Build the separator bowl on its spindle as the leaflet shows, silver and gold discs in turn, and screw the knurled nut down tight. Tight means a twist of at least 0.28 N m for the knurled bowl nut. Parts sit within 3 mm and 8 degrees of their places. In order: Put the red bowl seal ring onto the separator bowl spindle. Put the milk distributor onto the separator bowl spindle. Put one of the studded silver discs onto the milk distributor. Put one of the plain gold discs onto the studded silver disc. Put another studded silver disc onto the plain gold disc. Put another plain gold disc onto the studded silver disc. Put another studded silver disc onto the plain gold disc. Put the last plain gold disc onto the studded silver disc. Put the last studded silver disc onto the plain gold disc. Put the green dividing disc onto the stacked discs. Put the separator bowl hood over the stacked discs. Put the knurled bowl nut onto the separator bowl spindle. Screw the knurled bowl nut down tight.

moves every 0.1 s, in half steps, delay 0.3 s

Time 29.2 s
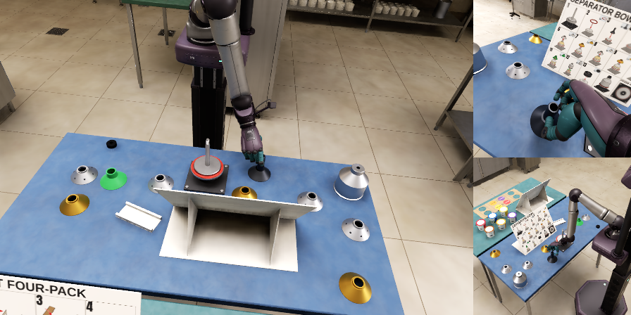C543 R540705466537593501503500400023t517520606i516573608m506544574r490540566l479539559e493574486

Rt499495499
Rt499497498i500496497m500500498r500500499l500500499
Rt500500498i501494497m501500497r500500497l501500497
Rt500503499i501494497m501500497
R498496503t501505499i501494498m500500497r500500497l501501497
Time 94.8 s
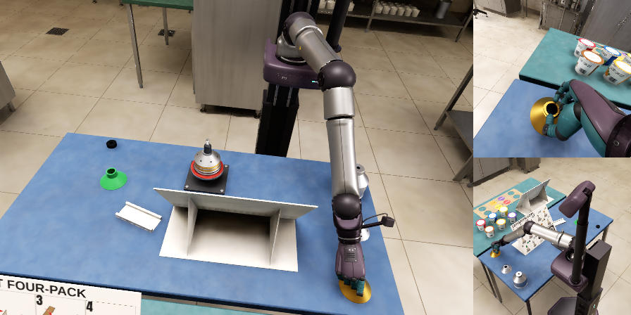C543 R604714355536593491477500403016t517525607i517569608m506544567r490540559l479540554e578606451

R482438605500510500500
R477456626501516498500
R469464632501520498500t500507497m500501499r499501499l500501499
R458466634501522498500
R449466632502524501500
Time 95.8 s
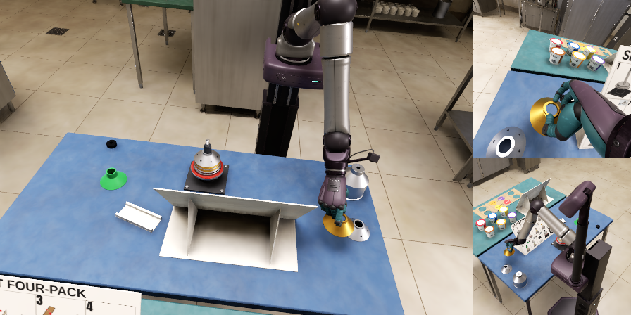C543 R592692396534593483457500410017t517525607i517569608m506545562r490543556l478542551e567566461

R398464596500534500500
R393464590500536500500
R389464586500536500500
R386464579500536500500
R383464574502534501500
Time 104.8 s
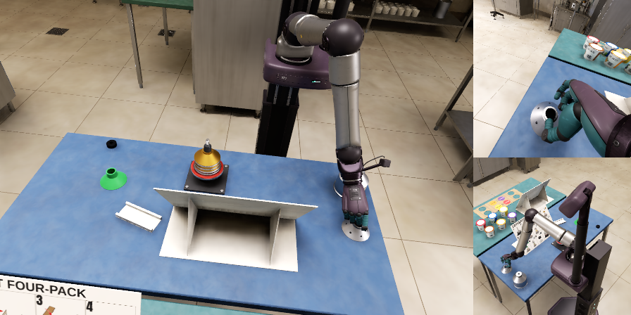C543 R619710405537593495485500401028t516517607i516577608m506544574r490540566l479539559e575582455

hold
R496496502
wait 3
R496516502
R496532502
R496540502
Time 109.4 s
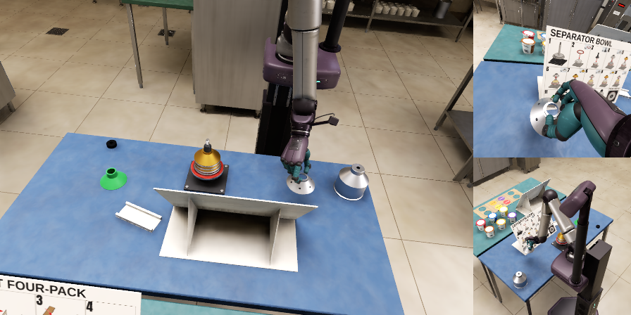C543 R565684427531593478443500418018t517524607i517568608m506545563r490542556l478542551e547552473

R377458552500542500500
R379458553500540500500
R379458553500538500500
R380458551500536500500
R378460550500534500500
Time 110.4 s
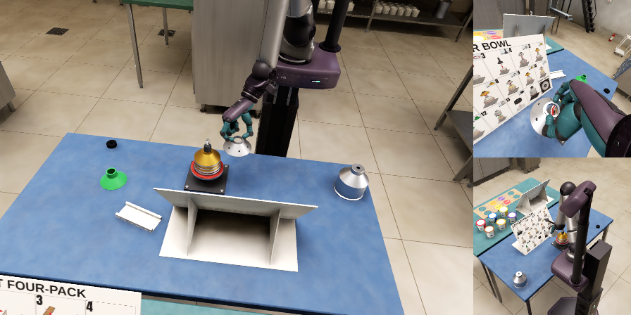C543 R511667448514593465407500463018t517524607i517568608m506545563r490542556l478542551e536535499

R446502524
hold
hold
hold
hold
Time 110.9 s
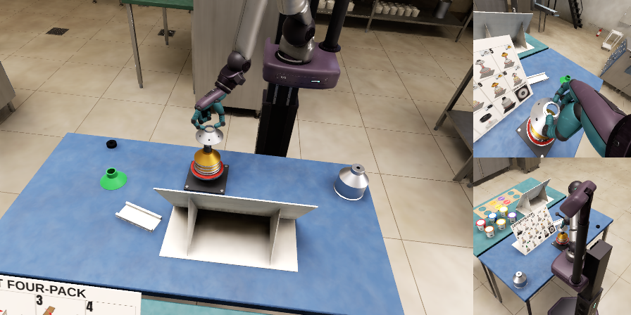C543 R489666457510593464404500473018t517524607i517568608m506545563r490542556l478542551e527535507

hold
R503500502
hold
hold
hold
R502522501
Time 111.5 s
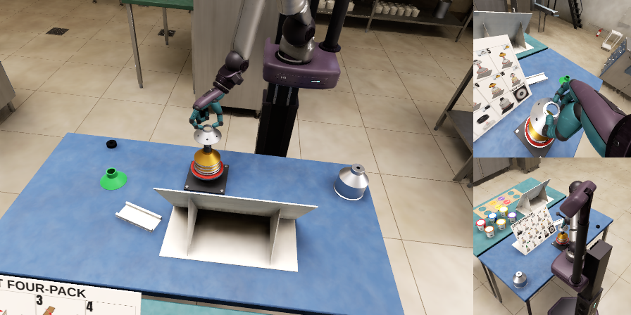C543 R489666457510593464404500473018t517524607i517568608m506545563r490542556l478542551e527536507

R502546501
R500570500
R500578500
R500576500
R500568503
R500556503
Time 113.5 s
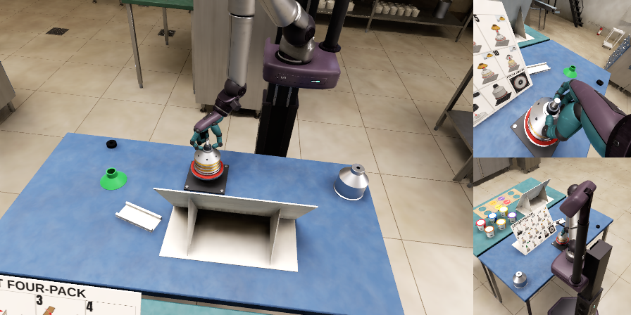C543 R489689457510593464404500473020t517522607i517569608m506545563r490542556l478542551e511555494

R502494501m500500506l500499503
R502470501r500501503
R500442503r500500502l500500502
R496420502m500500501r500500502
R487416500
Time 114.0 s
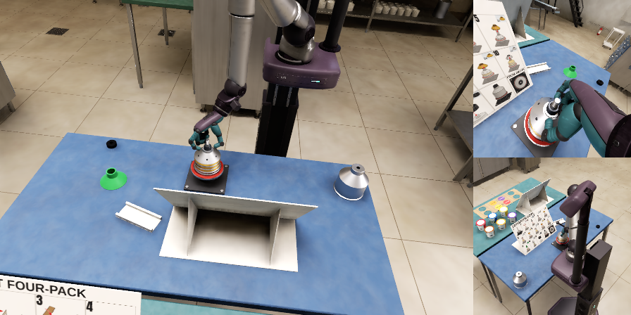C543 R489688457510593464404500473028t516517607i516577608m506543572r490540563l479540556e511554494

R463438499l500500502
R435466496
R405496492500504500500l501500501
R385516489500506500500
R376530488500508500500
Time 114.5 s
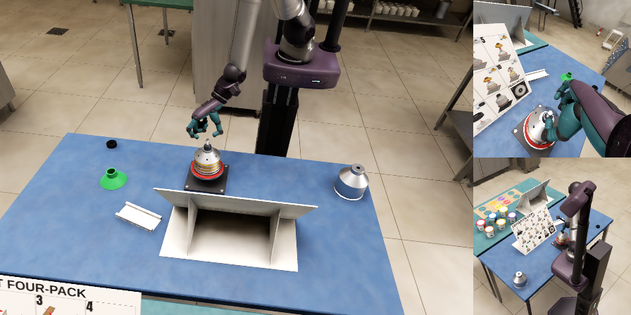C543 R487674456510593464404500473028t516517607i516577608m506543574r490541565l478540558e519542502

R375538489500510500500
R376542491500512500500
R376542491499514502500
R377542489500514503500
R377542489500514503500
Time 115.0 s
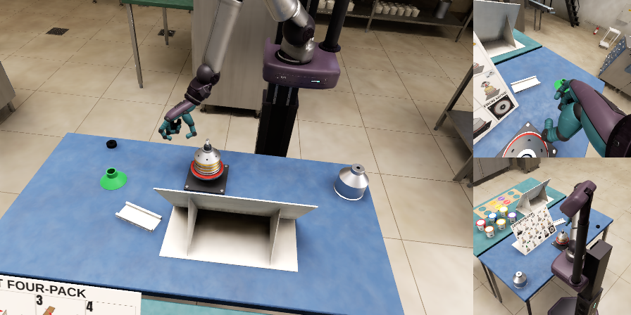C543 R460678453509593464402501478028t516517607i516577608m506543574r490541566l479540559e506552504

R377542489500514503500
R377542489499514502500
R377542489499514502500
R380544489499512502500
R390554489499510502500
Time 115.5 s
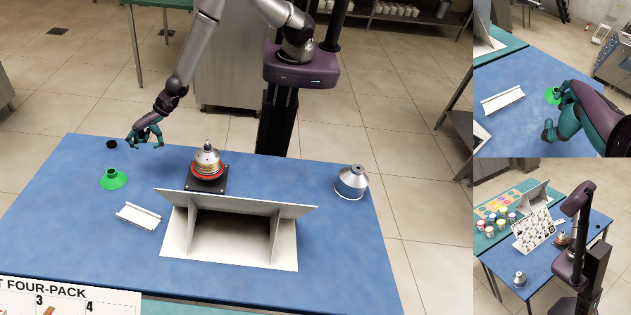C543 R435687451505593463401500487028t516517607i516577608m506543574r490541566l479540559e497565502

R405564490499508502500
R432572493
R462568496502504501500
R486546499
R498522499
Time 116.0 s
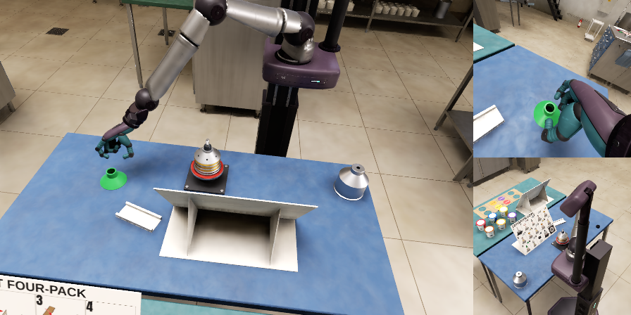C543 R409699448502593462400501495028t516517607i516577608m506543574r490541566l479540559e487587501

hold
R502500501499500502500
hold
hold
R503514502
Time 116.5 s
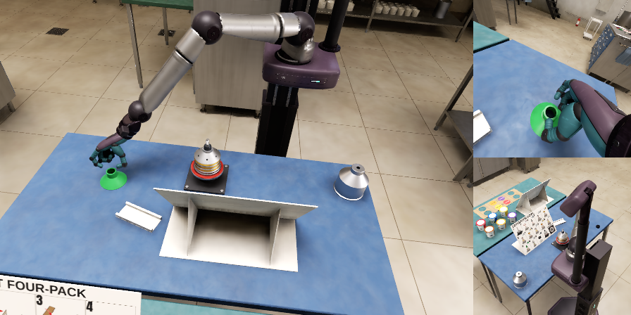C543 R404708448501593463400500497028t516517607i516577608m506543574r490541566l479540559e486599499

R503530502
R502538504
R500532503
hold
R502506501
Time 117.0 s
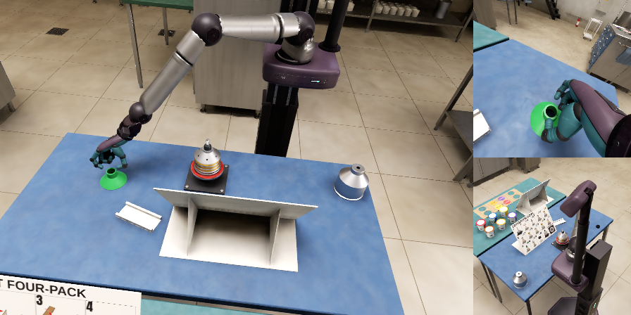C543 R404712448501593463400500497028t516517607i516577608m506543574r490541566l479540559e485603500

hold
hold
hold
hold
hold
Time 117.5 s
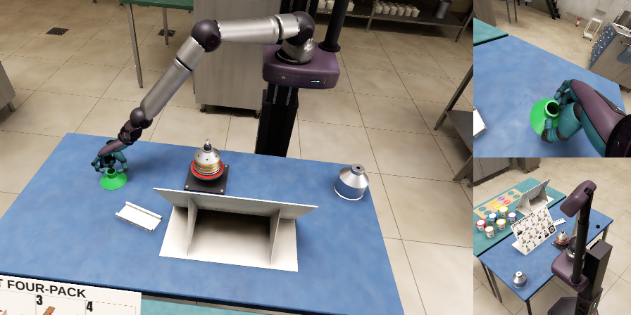C543 R403715448501593463400500497028t516517607i516577608m506543574r490541566l479540559e485605500

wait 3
Rt501512499i501488500
hold
Rt500503499i500499499
Rt500501499i500500498m500500498r500500499l500500499
Rt501503498i501497497m500500497r500500497l500500497
Rt501504499i501495498m500500497
R503486502t501505499i501494499m500500497r500500497l501500498
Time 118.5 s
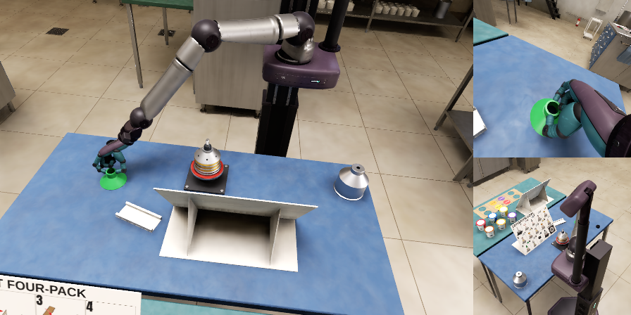C543 R403715448501593463400500497019t516524606i517571607m506543574r490541565l479540559e485605500

R504466501t500506499m500500497r500500497l501501498
R513436503m500500497l501501498
R526410505i501494498m500500497r500500497l500500498
R551398509500496500500m500500497l500500498
R577402511500494500500t500506498m500500497r500501497l500500498
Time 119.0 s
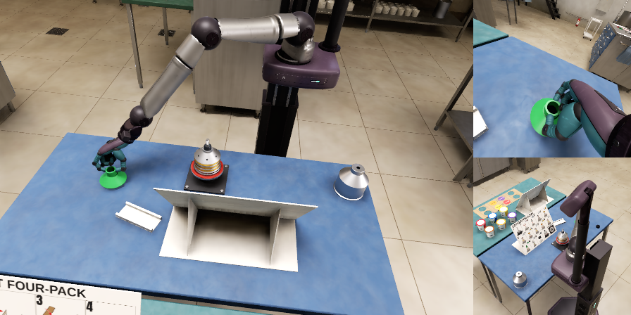C543 R404712448501593463400500497017t517525606i517570607m506543569r490541561l479540555e485603500

R600412514500492500500
R613422514500490500500m500501498l500501498
R620428514501488498500r499501499
R623432514501486498500
R623434514500486497500
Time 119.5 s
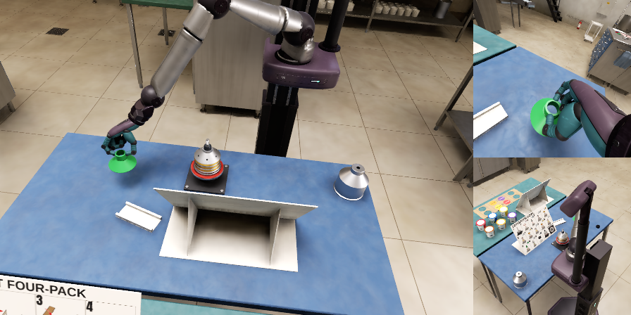C543 R418692450502593462400499494017t517525606i517570607m506544565r490541557l479540552e490579500

R623434514500486497500m500501499r500501499
R623432514498486499500
R623432514500486500500
R625434515500486500500
R626438513501486498500
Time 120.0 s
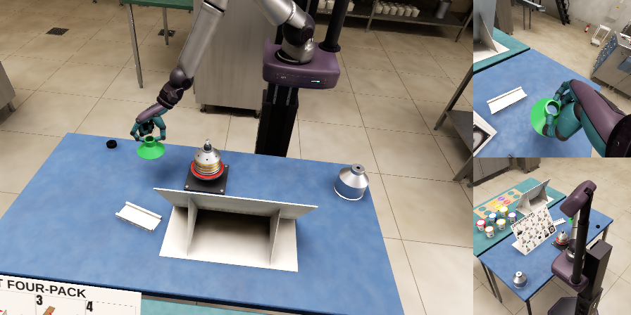C543 R446676453506593463401500483018t517525606i517570607m506545563r490543556l478541551e505553506

R629450513500488497500
R630466514500490497500
R623482514500492500500
R606492513
R575498510
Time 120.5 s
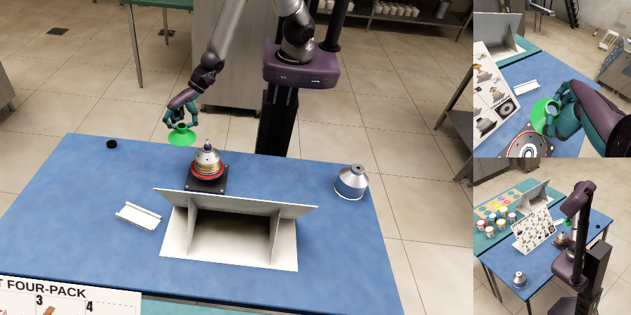C543 R471665455509593464403500475018t517525606i517570607m506545563r490543556l478541551e518540509

R541502506
hold
hold
hold
hold
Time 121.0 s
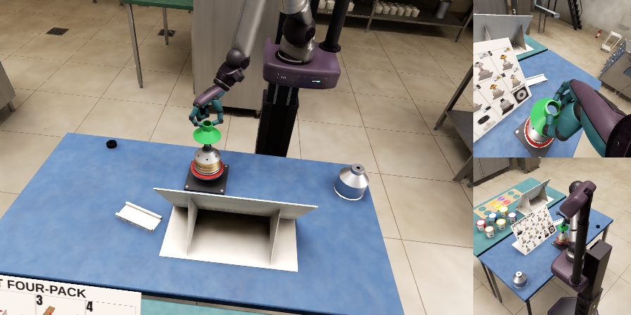C543 R489663457509593464404499473018t517525606i517570607m506545563r490543556l478541551e529534508

hold
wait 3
R502530501
R502560501
R500586500
R500592500
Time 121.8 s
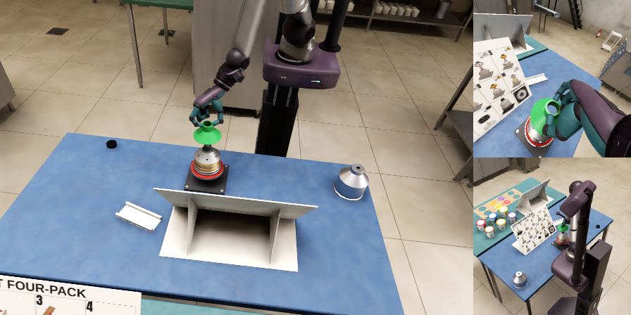C543 R489664457510593464404500472018t517525606i517570607m506545563r490543556l478541551e529534508

R499582502
R502564504
R500538503
hold
hold
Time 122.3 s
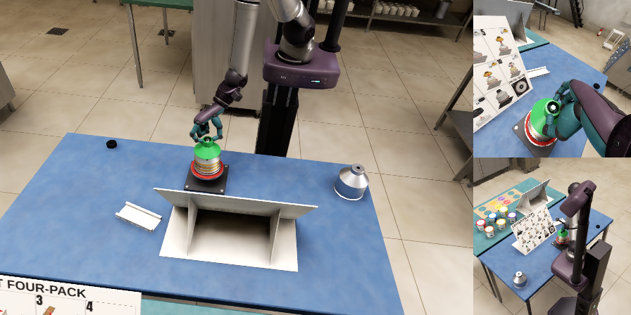C543 R489683457510593464404500472018t517525606i517570607m506545563r490543556l478541551e514549497

hold
Rt500505499i501495499
Rt500502500i500498500
Rt500499500i500501500
Rt499496500i499503499
Rt499495500i500505500
Rt498493500i499507500m500499505r500500503l500500503
Rt499496500i499504500m500498507r500499504l500499503
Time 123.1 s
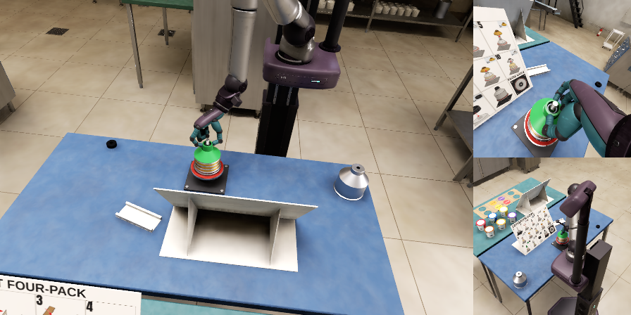C543 R489685457510593464404500473020t517523606i517571607m506545563r490543556l478541551e513551496

Rt500498500m500498507r500498507l501498506
R502494501m500500506l500499503
R502472501m500500504r500501503l500500503
R502446501m500500503r500500502l500500502
R503420502r500500502
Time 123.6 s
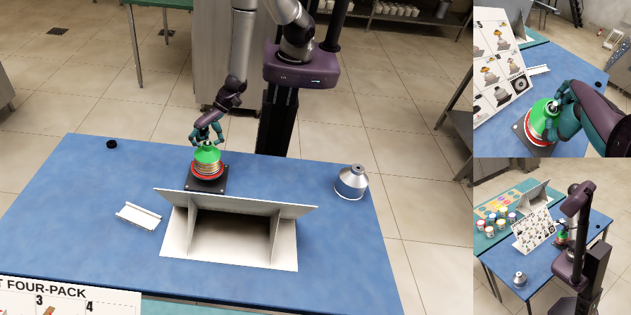C543 R489685457510593464404500473028t516517606i516577607m506543570r490541562l479540556e513551496

R503412502
R502434501r500499501l501500501
R502466501
hold
hold
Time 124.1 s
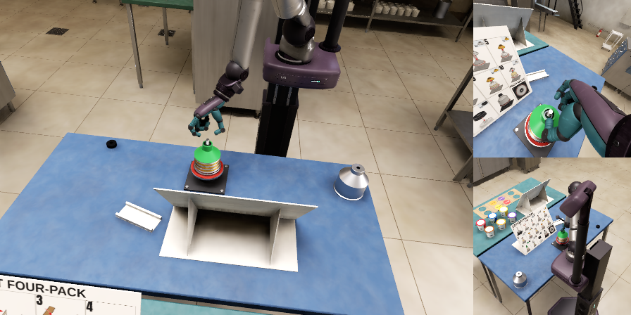C543 R489672457510593464404500473028t516517606i516577607m506543574r490541565l478540558e521541502

Rl500499501
Ri500500501
Rt501498504i500503506m500500504
Rt503491513i501512515m499505523
Rt500481517i504522516m498529544
Rt497476511i506521509m499552543
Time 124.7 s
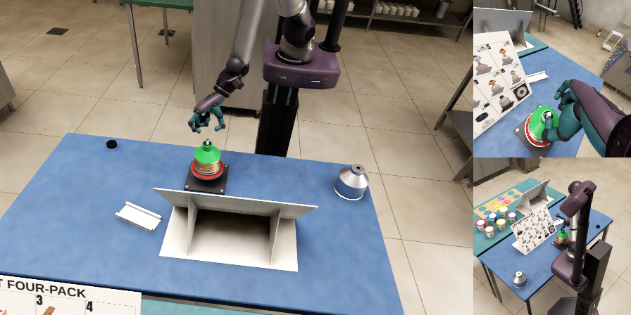C543 R489669457510593464404500472028t516517607i516577608m506543574r490540566l479539560e524538504

Rt499482503i506513501m501554524
Rt499490499i504505499m502534505
Rm501515499
Rm501505500
hold
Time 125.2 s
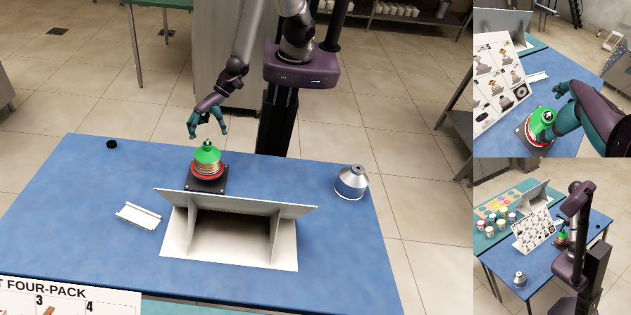C543 R489669457510593464404500472096t516490623i523605624m506601626r490540566l479539560e524538504

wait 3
R529498492500492500500t500506501i500496501m500497500
R560500478500484503500t500516501i500485501m500488500
R595500465501474506500t500515501i500485501
R614502457504466508500t499512500i500489500m500489500
R624502454503460510500m500488500
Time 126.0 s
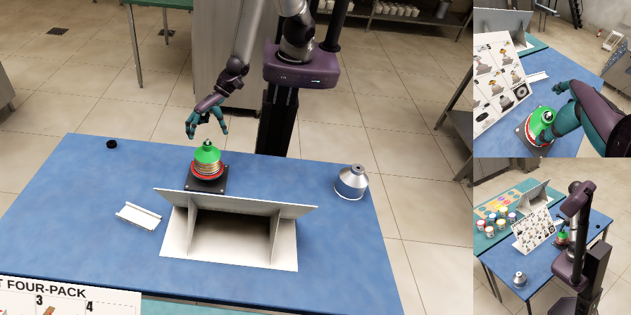C543 R490669456510593464404500472096t515490623i523604625m507605625r490540566l479539560e524538504

R624504457504456511500t500506500i500496500m500490500
R619506463504454511500i500496500m500495500
R614506467504452511500t500501500i500501500
R610506471503452510500t500507500i500498500m500496499r500500499l500501499
R605506475504452508500t500501500m500499500r500501500
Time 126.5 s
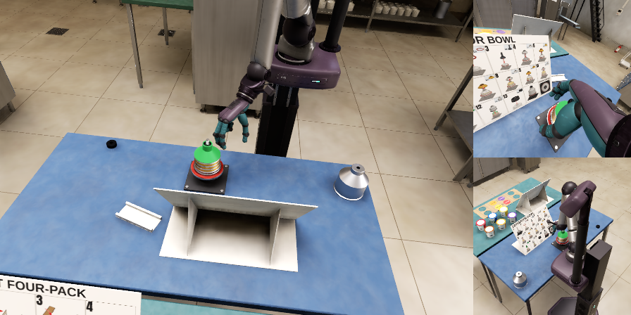C543 R514670447513594469414495449063t515508624i523587626m506586626r490540566l479539560e533538497

R601504480505454509500t500506500i500496500m500496500r500500499
R602504482504454511500t500497500i500499500m500501500r500500501l500500501
R601504487504454511500
R600504491503452510500
R599504493503452510500
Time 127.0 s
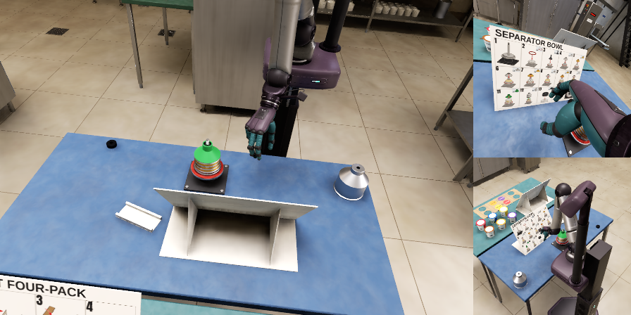C543 R538671441515596478438492422055t515513624i523584626m506582625r490540565l478540559e541538490

R599504496504454508500
R600504498505454509500
R602504502504454511500
R602504505504452511500
R604504509503452510500
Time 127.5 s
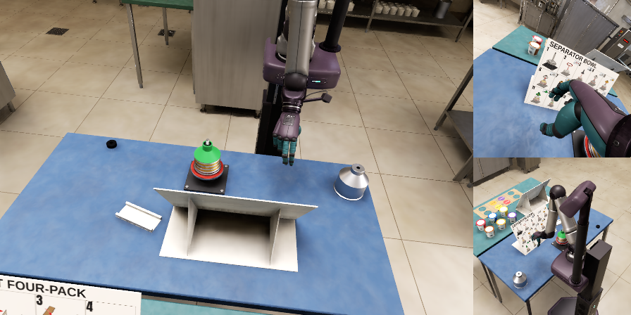C543 R560673439514598486470490405058t515510624i523583626m506583625r490540566l478539560e550539486

R606506513504454508500
R611506517504454508500
R614506522504454511500
R620504527504454511500
R626504533504454511500
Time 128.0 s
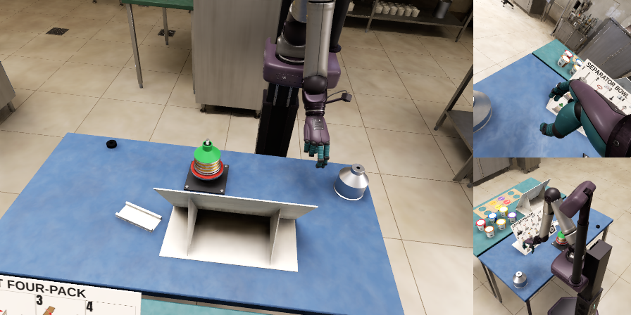C543 R582674440509599493506492400058t515510624i523583626m506583625r490540566l478539560e560539484

R628506538504456508500
R618518540502462507500
R603532536504470505500
R571550529502482504500
R542558517
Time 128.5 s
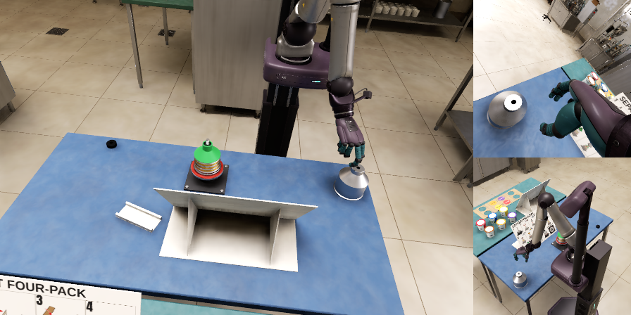C543 R611676447502600499543498410058t515510624i523583626m506583625r490540566l478539560e578540485

R515546509e520544460
Re504526475
hold
hold
hold
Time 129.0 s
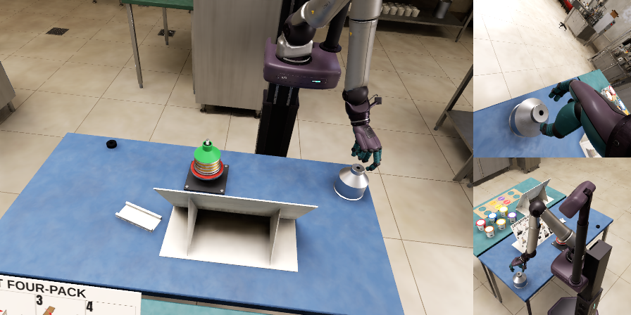C543 R624685451499600500552501415058t515510624i523583626m506583625r490540566l478539560e588548479

hold
hold
hold
R496498502
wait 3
R499520502
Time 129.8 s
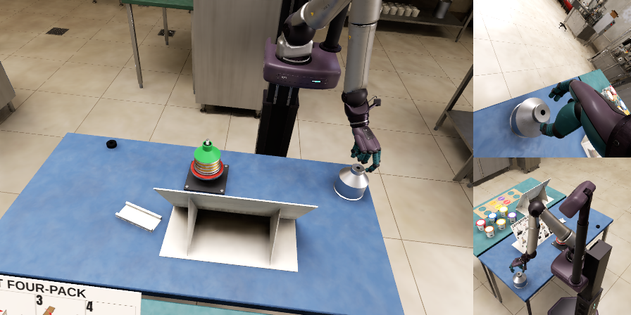C543 R624686451500600500552500415058t515510624i523583626m506583625r490540566l478539560e587549478

R497542500
R497554500
R497546500
R498528503
R498512503
hold
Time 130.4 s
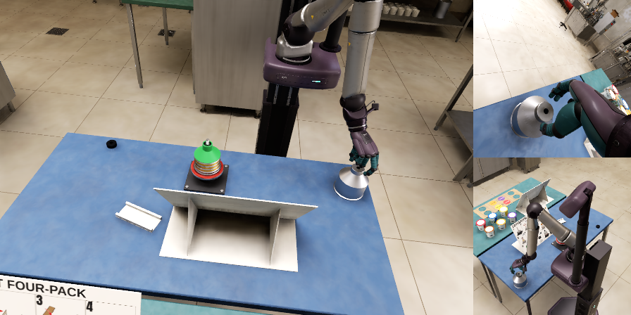C543 R624692451500600500552500415058t515510624i523583626m506583625r490540566l478539560e588554473

hold
hold
Rt500512500i500488500m500488500
hold
Rt500511500i500489500m500490500
Rt500505499i500500499m500500499r500500499l501500499
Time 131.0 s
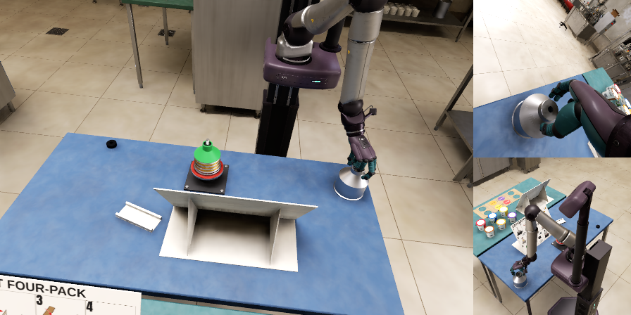C543 R624696451500600500552500415058t515510624i523583626m506583625r490540566l478539560e589558471

Rt501515497i499495498m500497498r500500497l501500497
Rt502526493i499490497m499491496
R499488502i499487497m499489496r500500497l501500497
R496466502t503527492i499483496m500486496r500500497
R486438502r500500497l500500498
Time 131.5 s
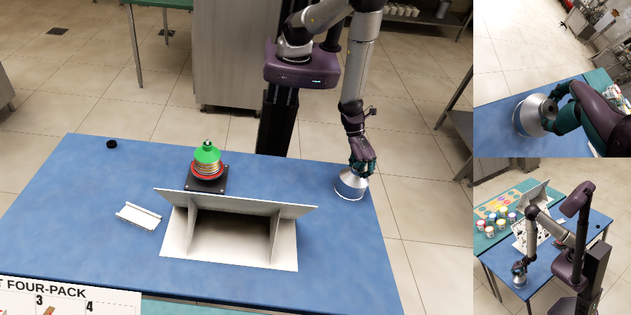C543 R624696451500600500552500415039t515520624i524575625m506574625r490540565l479539559e589558471

R469412504i498483497r500500497l500500498
R441404505500506500500r500500497l500500498
R411412507500514500500
R387430509500524500500i498484496r500501498l500501498
R374444509500530500500t503526493m499488497r500501498
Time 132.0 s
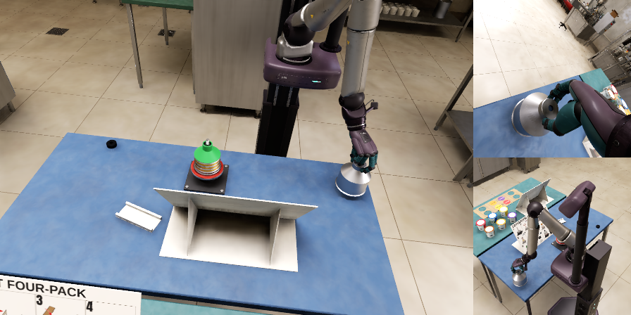C543 R622688451500600500552500415037t515521624i525574625m507572624r490540560l479540555e586550476

R370452508500536500500t503525493i498485497l500501498
R367456509500540500500t503524494i498486497m499489497r499501499
R369456510500542500500t503523494i498487497m500490497l500501499
R369456510500544500500t502521495m500491497r500501499
R371456510500546500500i498488497r500502499
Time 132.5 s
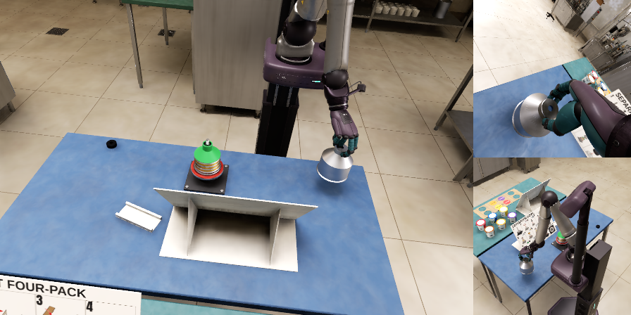C543 R599672452500600500537500407037t515521624i524574625m506572625r490541557l479541552e570535490

R373458508500548500500t502520495
R376458508500548500500t502521495
R378458507500548500500t502523494i499487497m500490497
R378458507500546500500t502526493i499485497m500489497
R377458509500546500500
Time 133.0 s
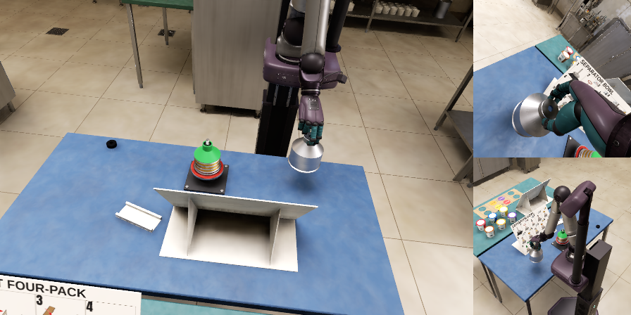C543 R571664454500600500504500400037t515520624i523574625m506572625r490543556l478542551e560527505

R374458509500546500500
R373456508500548500500m500489496
R370456508499546502500t502524494i498486497
R368456507499544502500
R367458509502542501500t502523494i498487497m500490497
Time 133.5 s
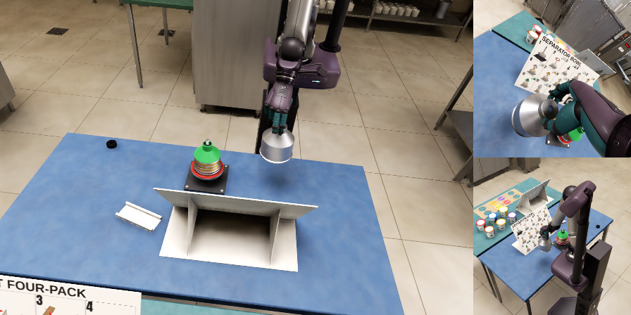C543 R544655455501600500469500405037t515521624i524574625m506572625r490543556l478542551e558524518

R366460508502540501500
R366468508502534501500
R364478509499528502500
R373490511499520502500
R391496510499512502500
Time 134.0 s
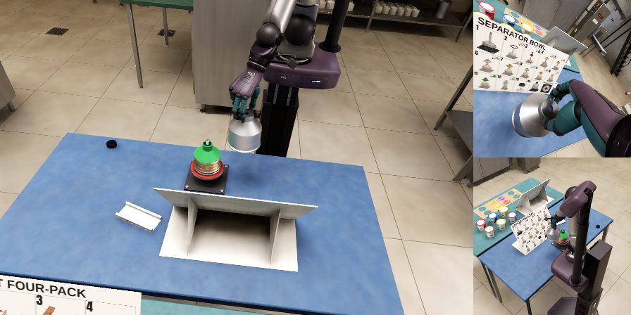C543 R516646456501600500439500420037t515520624i524574625m506572625r490543556l478542551e560523522

R424500507
hold
R488498503
hold
hold
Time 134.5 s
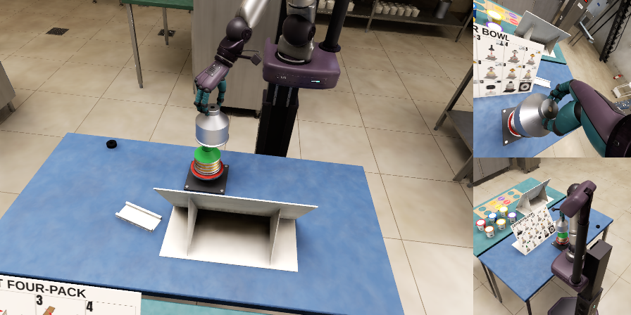C543 R489644457500600500429500430037t515520624i524574625m506572625r490543556l478542551e547525519

hold
hold
hold
hold
R503498502
